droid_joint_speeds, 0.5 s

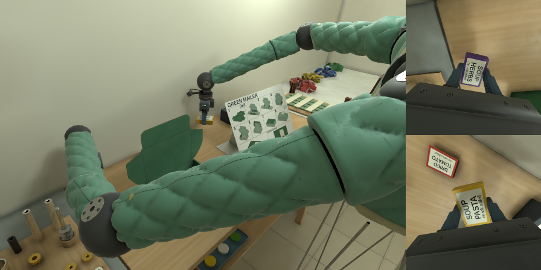R joints 80 47 -107 84 84 -64 11, 843 -362 111, 0 0 -100, 47 -88 0, 57. L joints 57 29 -65 63 61 -83 -1, 945 263 71, -1 0 -100, -51 -86 0, 44. Torso joints 874. Base. Camera 179 661 770, 47 -71 -53, -83 -56 2

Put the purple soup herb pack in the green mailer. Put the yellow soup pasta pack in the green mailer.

[0.23, 0.02, 0.05, 0.46, 0.01, -0.26, 0.73, 0.50, 0.00, 0.00, 0.00, -0.01, 0.00, 0.00, 0.00, 0.61, -0.001, 0.000, 0.000, 0.000]
